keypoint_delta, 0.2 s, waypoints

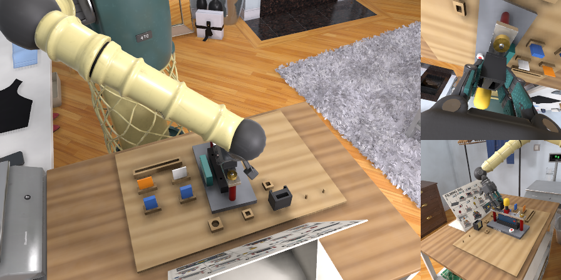R 18 706 614, -14 82 56, -97 1 -26, 39. Base. Camera 894, -3 73 69, 100 4 0

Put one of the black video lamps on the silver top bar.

R500504500462501491537501511 B500500500
